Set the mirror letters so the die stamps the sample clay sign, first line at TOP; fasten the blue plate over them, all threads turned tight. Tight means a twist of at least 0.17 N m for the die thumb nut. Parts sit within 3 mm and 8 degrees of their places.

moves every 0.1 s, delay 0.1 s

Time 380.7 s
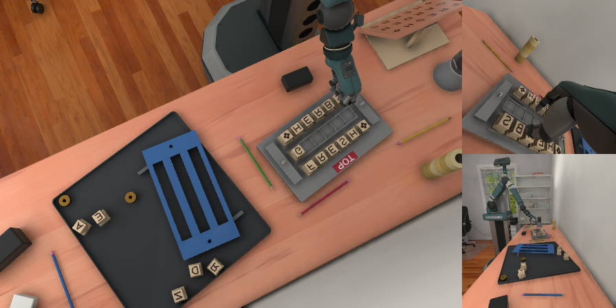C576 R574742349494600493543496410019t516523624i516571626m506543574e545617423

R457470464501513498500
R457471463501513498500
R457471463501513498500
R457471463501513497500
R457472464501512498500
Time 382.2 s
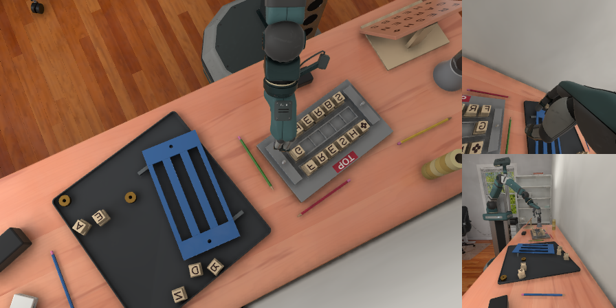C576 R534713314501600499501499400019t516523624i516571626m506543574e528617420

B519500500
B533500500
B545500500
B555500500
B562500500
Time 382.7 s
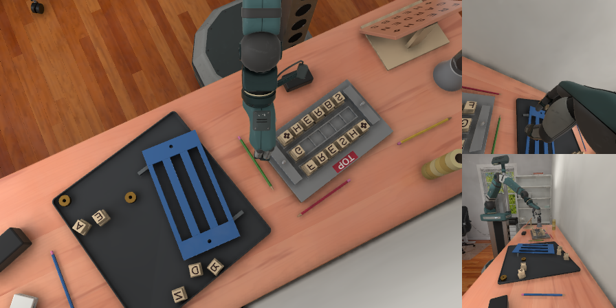C576 R521713308501600499500499400019t516523624i516571626m506543574e518617415

B566500499
B567500499
B565500499
B559500500
B549500500
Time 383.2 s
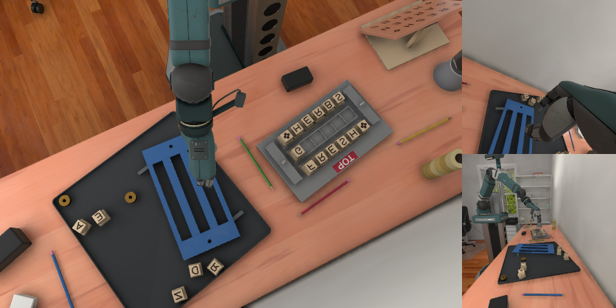C576 R491714293501600499500499400019t516523624i516571626m506543574e488617400

B537500500
B524500500
B511500500
hold
hold
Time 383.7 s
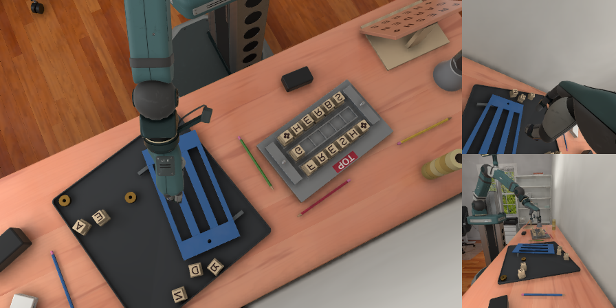C576 R479714287501600499500499400019t516523624i516571626m506543574e473617392

hold
hold
hold
hold
R493503498500502500500t499494500i499506500
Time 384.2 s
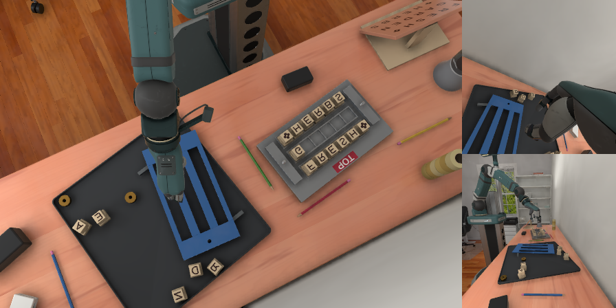C576 R479713287501600499500499400019t516523624i516571626m506543574e473617392

R485508496500504499500t499493500
R472514493500506499500
R462519490499509499500t500497500
R452523487499511498500i500501500
R446527486499512498500
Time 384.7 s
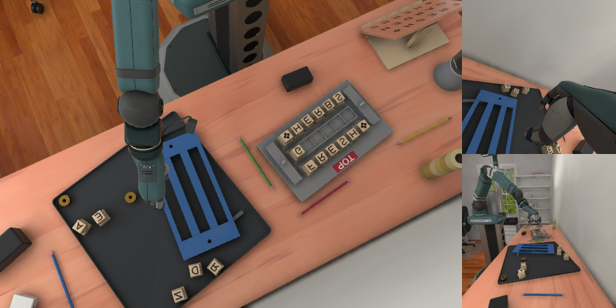C576 R467720283503600498490499400029t515516624i515577626m506543574e470620389

R443528486498512498500
R442528486498512498500
R442528486498512498500
R442528486498512498500
R443529486498512498500
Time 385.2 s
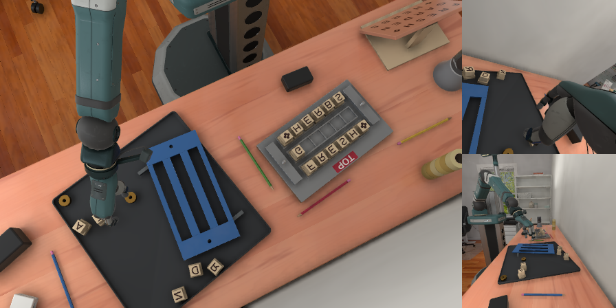C576 R439734276506600496469498405029t515516624i515578626m506543574e458632379

R444529486498511498500
R447529487498510498500
R452529489498509499500
R462531492498507499500
R472531494499505499500
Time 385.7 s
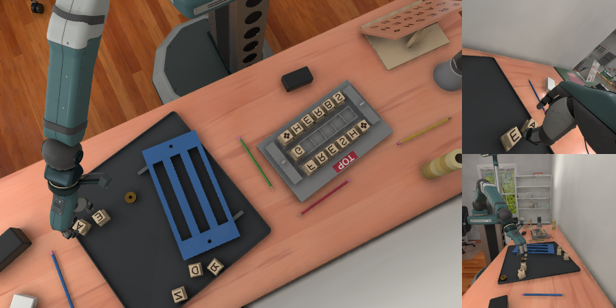C576 R414749269509599492453497412029t515516624i515578626m506543574e446651372

R484527496
R494521499
R499512500
hold
hold
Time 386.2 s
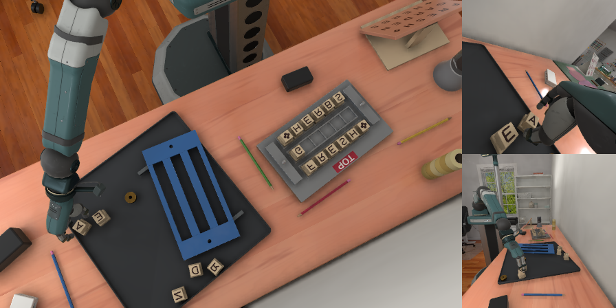C576 R408760267509599491450497414029t515516624i515578626m506543574e442663369

hold
R499504501499501500500t500505500i500494500
R498509500
R498513500499501499500t500505500i500494500
R499512500499501499500t500504500i500493500
R499508500t500504500i500494500
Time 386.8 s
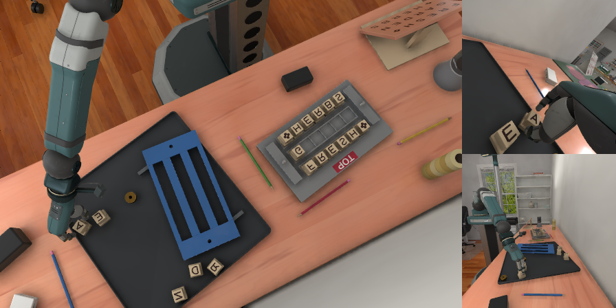C576 R408764267510599490448496414022t515521624i515572626m506543574e442666369

Ri500493499
R500500500500500500500t500504500i500493499
R500499500t500504500i500494500
Rt500504500
R500499500t500501500i500500499
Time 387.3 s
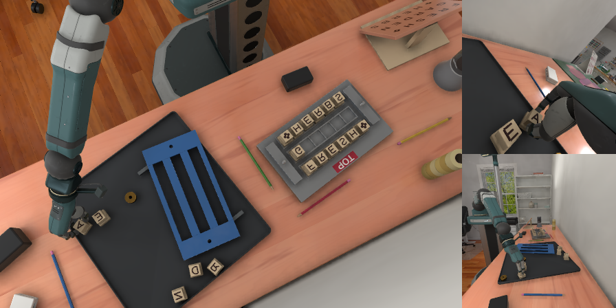C576 R407765267510599489448496415013t515525624i515563626m506543574e442667368

R500492500i500500499m500500499
R500484501t500500499
R500475501m500500498
R500472502t500501500i500499500
R500483504
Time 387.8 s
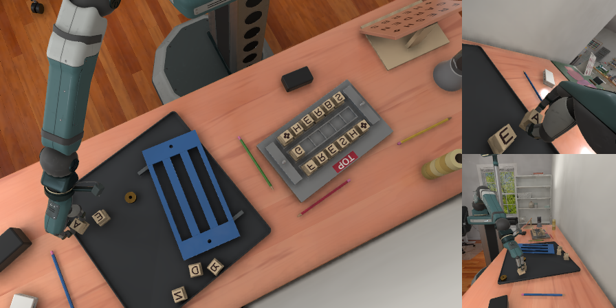C576 R407758267510599489448496415014t515525624i515564625m506543573e442663369

R501500507
R501513505t500502500
R500517502i500498500
R500518500
R500517500
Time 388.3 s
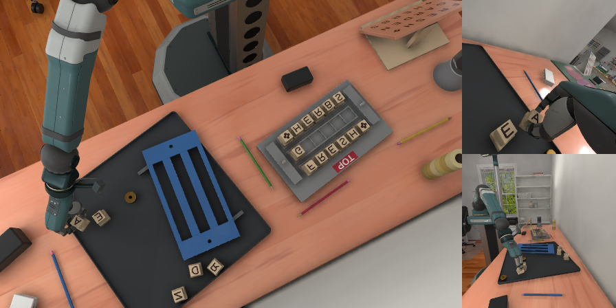C576 R408760269509599490448496415014t515525625i515564626m506543572e442661370

R500514500501496503500
R501509500503491506500
R502505499505484511500
R503502499506479515500
R503501499506477517500
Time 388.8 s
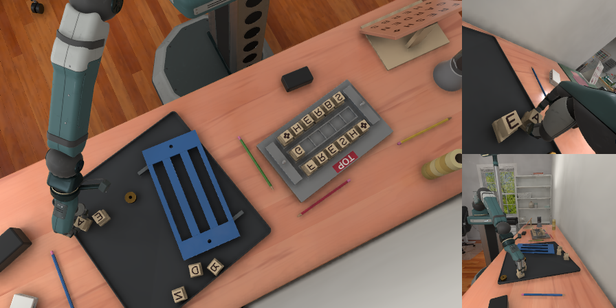C576 R408765269499600495462495407013t515525625i515564626m506543572e442666369

R503501500505478517500
R503501500503483513500
R502501500501489509500
R501500500500494505500
R501499500
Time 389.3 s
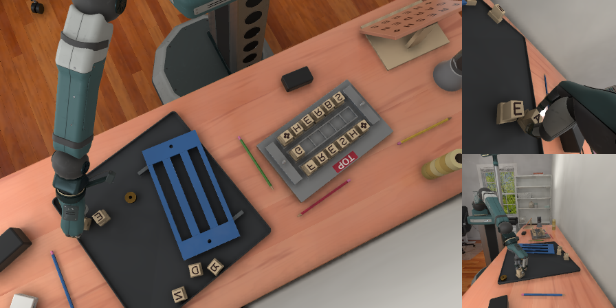C576 R408765269477597497493496400014t515525625i515564626m506543572e444666368

R501493500
R500484500
R500472500
R502465501
R512462502501499499500
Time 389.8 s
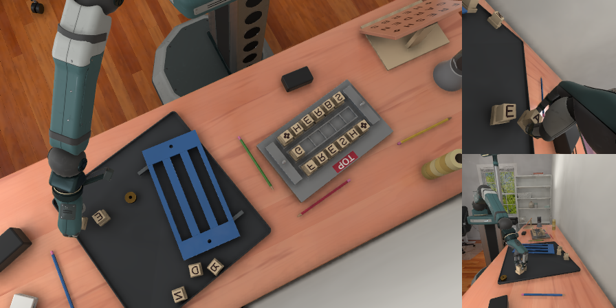C576 R408758269476597497494496400014t515525625i515564626m506543572e444661369

R524463504501497499500
R537465505501496499500
R546468506501494499500
R553470506501493499500
R557472506501493499500
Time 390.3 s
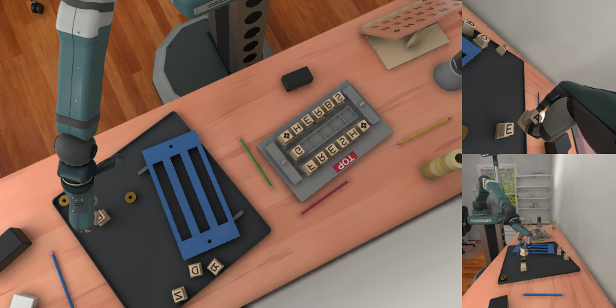C576 R425740271478597497501497400014t515525625i515564626m506543572e451644373

R559473507501493498500
R559474507502493498500
R559474507502492498500
R560475507501492499500
R560475507501492499500
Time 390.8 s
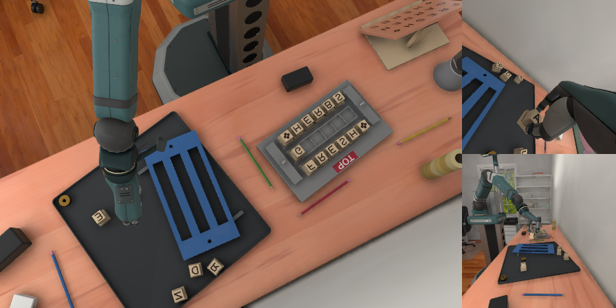C576 R454727275481598496514498401014t515525625i515564626m506543572e464630380

R559475507501492499500
R555476506502492499500
R547480505502493499500
R529488503501496499500
R513495502
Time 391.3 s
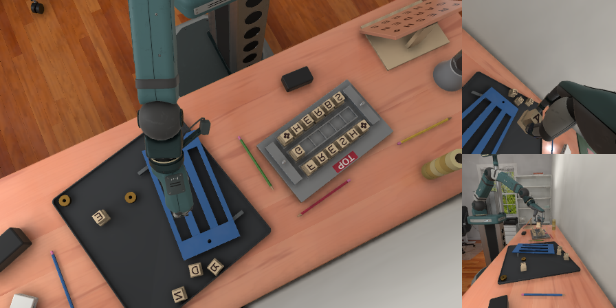C576 R480715278483598495527500404014t515525625i515564626m506543572e474623386

hold
hold
hold
hold
R506497501500499500500
R512494501500498500500
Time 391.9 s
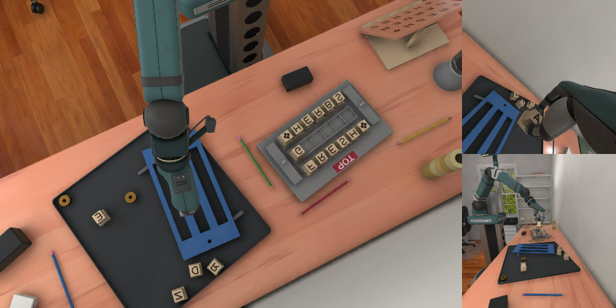C576 R481715278483598495527500404014t515525625i515564626m506543572e475622386

R511495501
hold
hold
hold
R506502504500499500500t500503499i501497499
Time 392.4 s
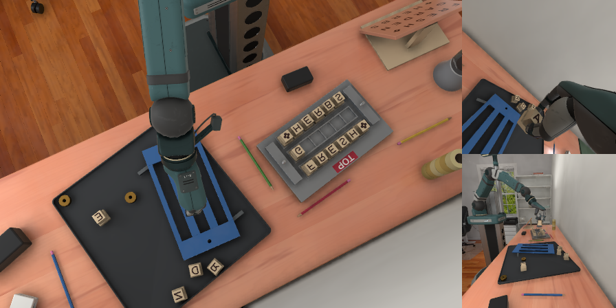C576 R485713278483598495529500404014t515525625i515564626m506543572e476622387

R514504509500498499500i501496499m500500499
R525508516499497499500t500505499i501495499m500500498
R534511521499495499500i500496499
R542515526499494498500m500500498
R548517529498493498500
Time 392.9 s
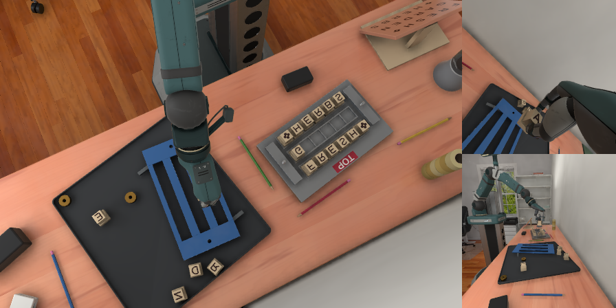C576 R494716284485599493533499406013t515525624i516563626m506543571e479620389

R552518532498492498500
R552519532499492498500
R552518532499492497500
R552518532499492497500
R553518532499491497500
